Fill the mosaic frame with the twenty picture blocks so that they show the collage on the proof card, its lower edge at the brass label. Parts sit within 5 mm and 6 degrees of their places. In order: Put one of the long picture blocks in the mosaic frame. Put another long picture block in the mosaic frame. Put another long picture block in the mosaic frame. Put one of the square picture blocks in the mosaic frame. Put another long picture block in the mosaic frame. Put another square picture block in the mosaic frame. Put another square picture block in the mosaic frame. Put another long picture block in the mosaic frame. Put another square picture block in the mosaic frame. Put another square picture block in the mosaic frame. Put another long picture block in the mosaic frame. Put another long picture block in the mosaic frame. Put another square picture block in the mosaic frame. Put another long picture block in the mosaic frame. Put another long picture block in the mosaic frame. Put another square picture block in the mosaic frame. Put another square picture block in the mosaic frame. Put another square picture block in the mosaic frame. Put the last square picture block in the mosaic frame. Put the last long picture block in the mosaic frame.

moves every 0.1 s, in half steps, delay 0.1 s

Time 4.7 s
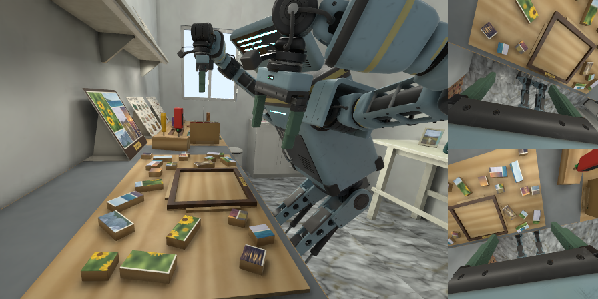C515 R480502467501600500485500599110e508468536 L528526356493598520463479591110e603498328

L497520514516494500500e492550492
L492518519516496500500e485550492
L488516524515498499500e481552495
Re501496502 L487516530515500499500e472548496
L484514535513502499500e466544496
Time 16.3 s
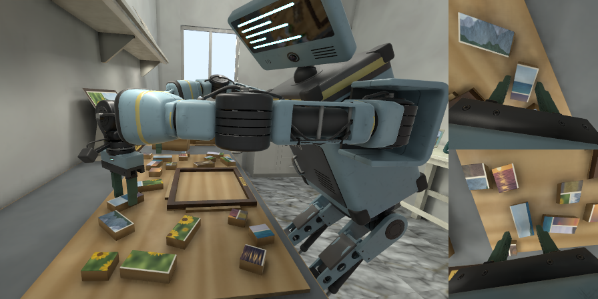C515 R435566462501600500524500403052e496494507 L442574370501600500417500556052e512515337

hold
L500500500
hold
hold
L500500500500500500492
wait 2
L500488500
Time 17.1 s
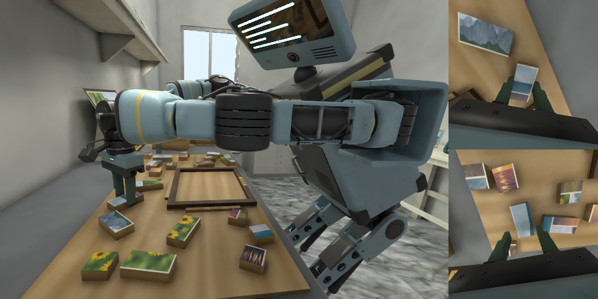C515 R435566462501600500524500403052e496494507 L442574370501600500417500556038e512515337

L502476500
L503466505500502500500
L507462512500504500500
L519466531500514500500
L533474553500524500500
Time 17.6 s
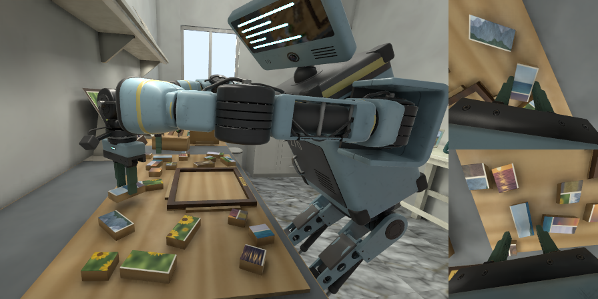C515 R435566462501600500524500403052e496494507 L443566372500600500419500558038e512512337

L551484582500536498500
L563488601500544498500e497488514
L568494611500548500500e495488521
L570498613500550500500e493496531
L570504611500550498500e490498543
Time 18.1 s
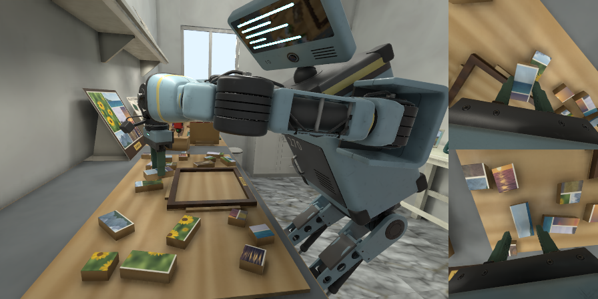C515 R435566462501600500524500403052e496494507 L459563396500600499446501584038e511509339

L569506609500548498500
L558506594502540500500
L546508576502532500500
L531506552500524498500
L521506534500516498500
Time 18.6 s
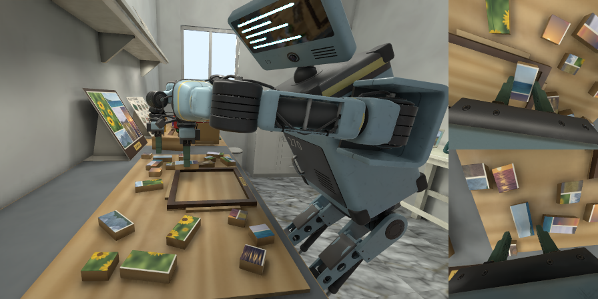C515 R435566462501600500524500403052e496494507 L474564421500600500481500598038e509510351

L512504517
L504502507500502500500
L501500502500502500500
hold
hold
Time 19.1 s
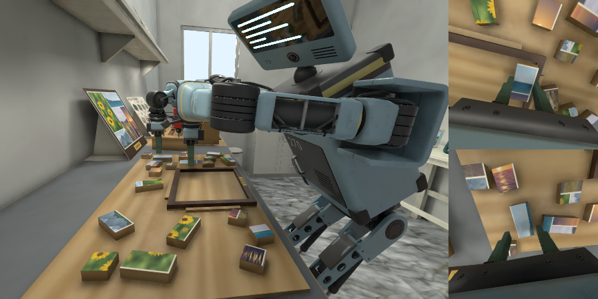C515 R435566462501600500524500403052e496494507 L477565424501600500486500599038e508510354

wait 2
R510512500500502502500 L502506500
R518524502 L504512499
R518530502 L502516500
R512530501 L500516500
R506524499 L500516500
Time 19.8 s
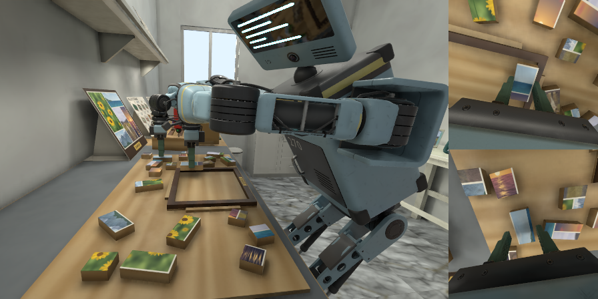C515 R438570463500600500523500403052e496495510 L477567424501600500486500599038e508512354

R502516500500500498481 L500516500
L500516500
L500516500
L497510503
L493506504
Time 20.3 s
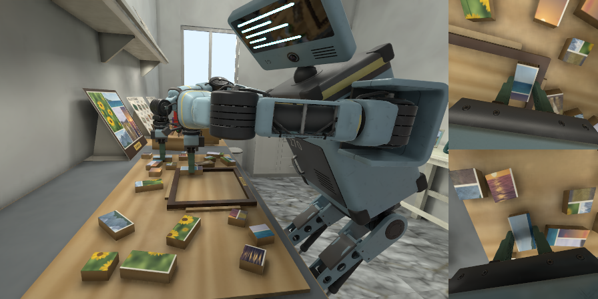C515 R439574463501600500523500403038e496496510 L477572424501600500486500599038e508514354

R500500500500500500492
L498500501
L500500502
hold
L500500502500502500510
L500500500500500500506
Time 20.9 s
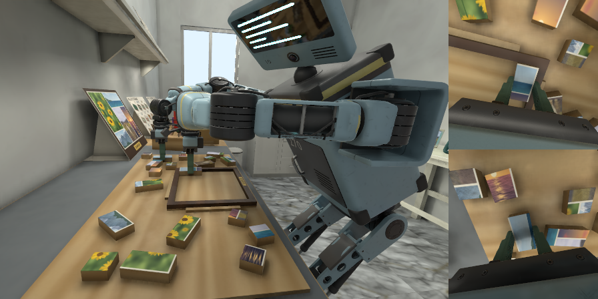C515 R439574463501600500523500403038e496496510 L476572425501600500486500599038e508515355

Le500492498
hold
L500500500
hold
hold
R500488500 L500488500
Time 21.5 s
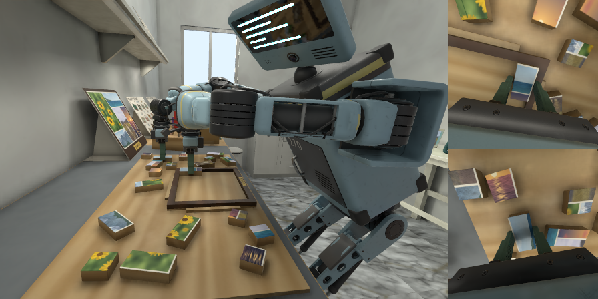C515 R439574463501600500523500403038e496496510 L476572425501600500486500599044e508514355

R500476498 L501476496500502500507
R503464495500496502500 L501468478
R509464488500490500500 L501470451500502502500
R520468468500476500500 L502478412500506500500
R534474444500458500500 L504486380500508500500e526490391
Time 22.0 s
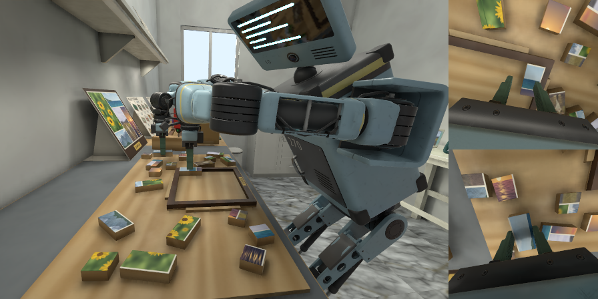C515 R440566461500600500529499404038e497493510 L476566418500600500488500599044e509511350

R551482415500438500500 L503492365500508500500e536494383
R564488396500422500500e494484457 L503494363500508500500e544496385
R572496387500414500500e492488447 L505498364500508498500e552500393
R572498387500414500500e489496440 L505498364500508498500
R572504387500414498500e490504436 L505500364498508500500
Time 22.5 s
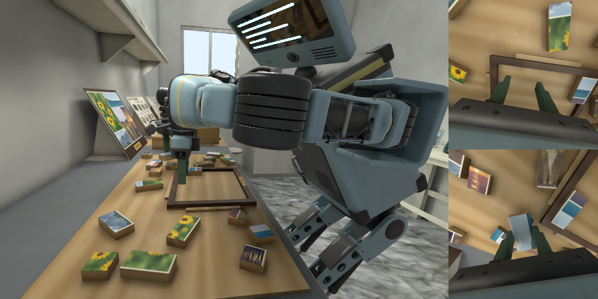C515 R456563436500600500581500442038e496489502 L477564382500600500496500600051e519510320

R569506391500416498500e492506430 L503500363498508500500
R559508405500426500500 L505502366500508500500
R549508423498442500500 L505502366500508500500
R533506448498460500500 L505504366498508500500
R520504468500474500500 L503504367498508500500e560504453
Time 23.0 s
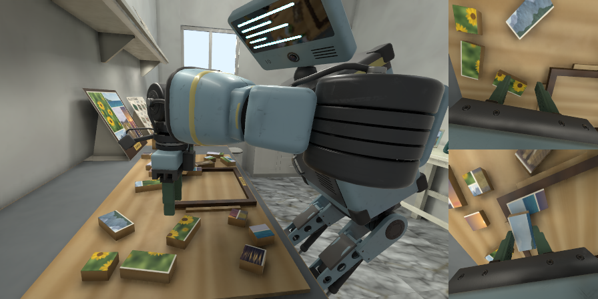C515 R472564411500600500600500504038e494491484 L478564346500600501504499600051e537511298

R510504482500486500500 L504506386498508500500e551498465
R506502491500494500500 L503506408500506500500
L500504438
L503508462498502500500
L501500480
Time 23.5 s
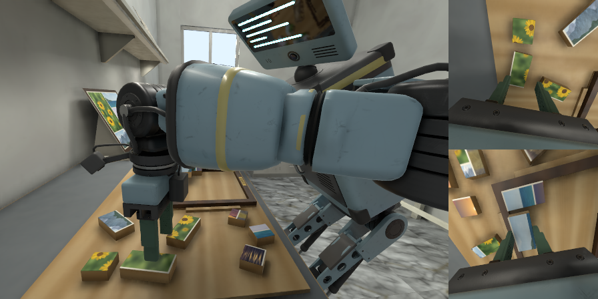C515 R474565408500600500599500514038e494492480 L479566321500600501509499600051e550512290

L500500490
L499500496500500500500
hold
hold
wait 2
R500506502 L489512502
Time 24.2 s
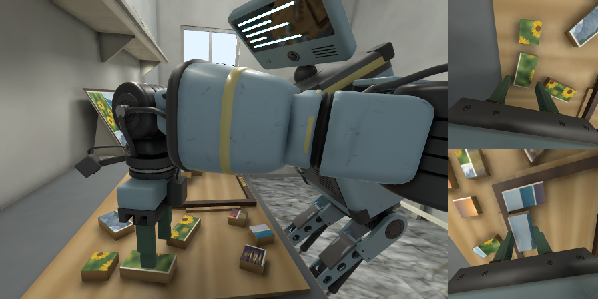C515 R474565408500600500599500514038e494492480 L479566319500600500510500600051e551513289

R500512502500500498500 L479524503
R500516502 L479530501500502500500
R500516500 L485528501
R500516498 L494522501
R500516498 L498514500500500500482
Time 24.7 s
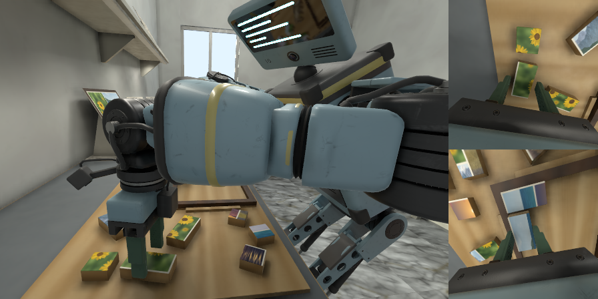C515 R474568408501600500599499514038e493493480 L475572319500600500511500599051e547515291

R500516500 L500506500
R500516502
R497510503 L500502500500500500491
R493506504
R493502504
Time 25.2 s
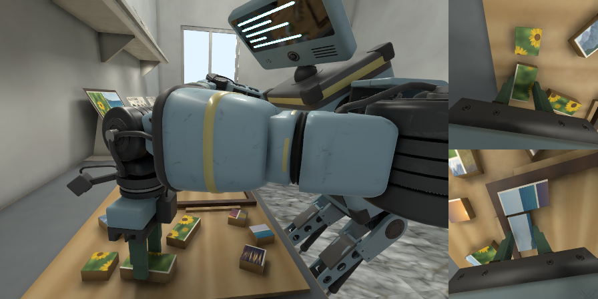C515 R474572408501600500599499514038e493496480 L475573319500600500511500599038e547516291

hold
hold
hold
R500500500500500500510
R500500500500500500506
hold
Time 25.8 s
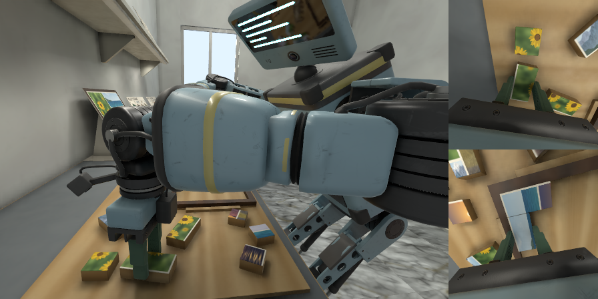C515 R473572409501600500599499514039e493496480 L475573319500600500511500599038e547516291

hold
hold
hold
R500488500 L500490500
R496476501500500500507 L502478500
R480466506 L501464504500502500500
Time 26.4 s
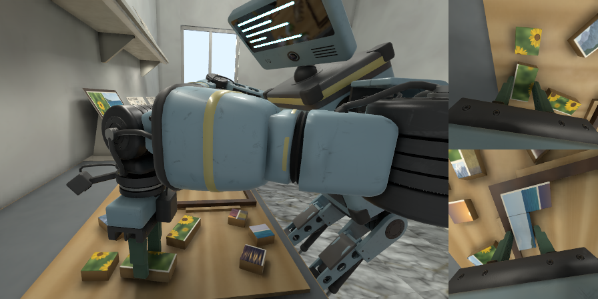C515 R473570409501600500599499514044e493495481 L475572319500600500511500599038e547515291

R460464513500502500500 L501460513500508500500
R429472524500504500500 L500466537500522500500
R404486533500506500500 L502476562500538500500e483484512
R406500533500506500500 L503484593500558500500e468486521
R424506527500506502500e497518485 L504490616500572500500e455488535
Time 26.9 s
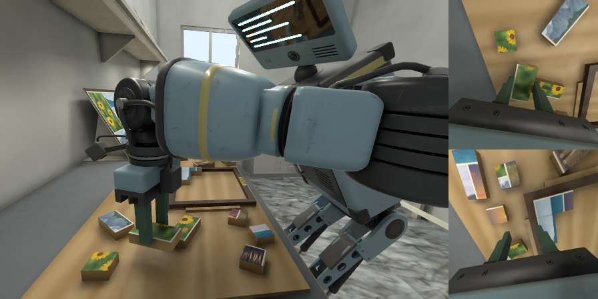C515 R456564414501600499599499511051e493495481 L475564329500600500531500595038e545512292

R448508519e497512485 L505494627500576498500
R465500510500502502500 L503492628502578500500
R482510506 L507506627500578500500
L506506623500576500500
R498502500 L504506606500566500500
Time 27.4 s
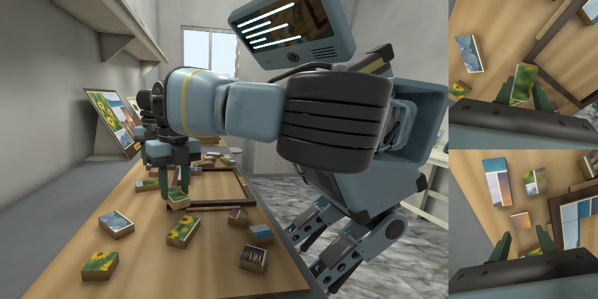C515 R445566418501600499600499508051e492500478 L477563362500600500586500550038e531510304

R500500500 L503508585500552500500
L502506560502536500500e476500533
L501506537502522500500e484496523
L502502519500512500500
L500502508500506500500
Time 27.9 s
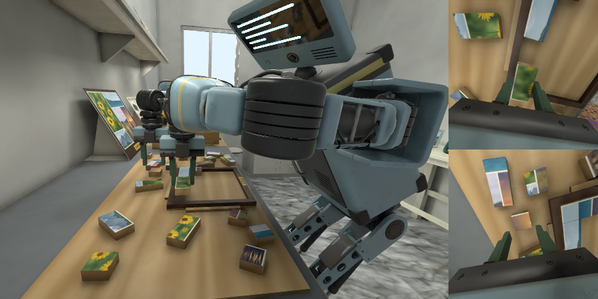C515 R445566418501600499600499508051e492500478 L478565380500600500599500515038e522511316

L500500502
hold
hold
L500500500
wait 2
R500512510 L500506502
R498524518 L500512502
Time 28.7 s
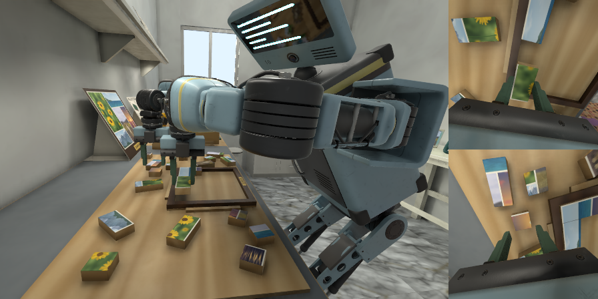C515 R445566418501600499600499508051e492500478 L478565381500600500599500514038e521511316

R498530518 L500514502
R497528512 L500516500
R499522506 L500516500
R500514502500500500482 L500516500
L500516500
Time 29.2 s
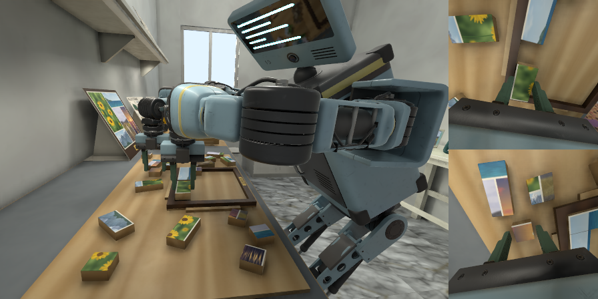C515 R444573421501600499600499508051e491503481 L478569381500600500599500514038e521513317

L500516500
L497510495
R500500500500500500491 L496506493
L496502493
hold
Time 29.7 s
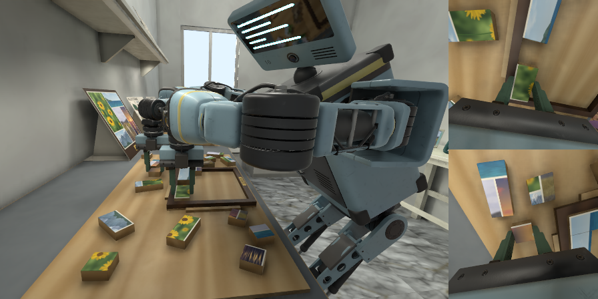C515 R444573421501600499600499508038e491503481 L477572380500600500599500514038e521515316

hold
L498502500498500500510
L500502500498500500506
hold
L500500500
hold
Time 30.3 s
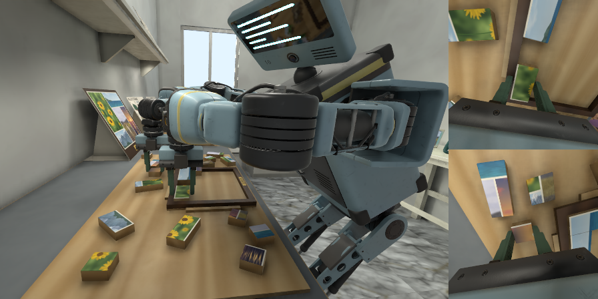C515 R444573422501600499600499508038e491503481 L477572380500600499599500513044e521515317

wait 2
R500488500 L500488500
R502476500 L501476496500500500507
R506464499 L505466481500506500500
R514462501 L508464459502512500500
R534466502 L514472425502522500500e541482446
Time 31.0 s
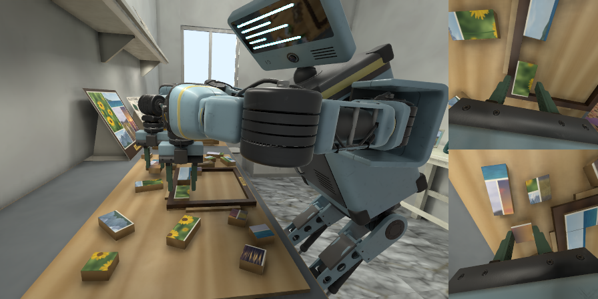C515 R445569422501600499600499508038e492501482 L477568378500600499599500512051e522513315

R559474504500498500500 L520484398500530500500
R589484507500496500500 L523494386500534500500
R613492510500496498500 L523502386500534500500
R623496510500496498500e516462547 L519506402498528500500
R621502510500494498500e516464537 L514508423498522500500
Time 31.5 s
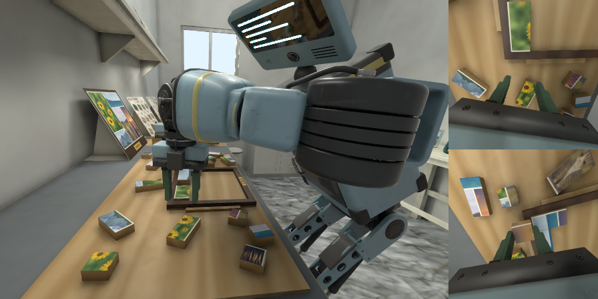C515 R464562423500600499599500510038e494492493 L482564353500600500599500485051e537512298

R607508509 L510508447500516500500
R585508508500498498500 L506506464500510500500
R558508505500498498500 L502504482498506500500
R536506504 L500502492
R520506501
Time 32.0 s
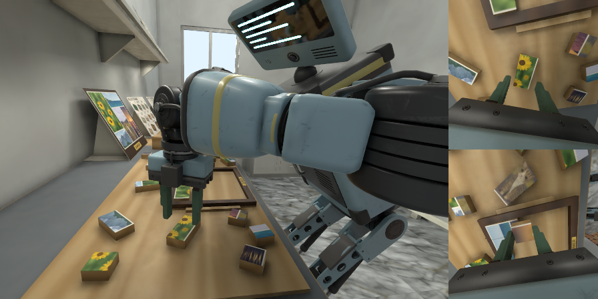C515 R489564425501600500599499514038e496486499 L485566339500600500596500472051e546514292

hold
R502502499
R500500500 L500500500
hold
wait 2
R500504500 L502512509
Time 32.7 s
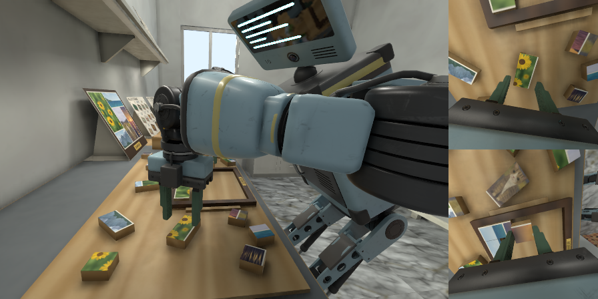C515 R492564426501600500599499514038e497486499 L485566339500600499596500472051e546514292

R500510502 L506524518502500500500
R500516502 L506530518
R500518500 L504530511e498506501
R500520500 L501522506
R500518500 L500514502500500500482
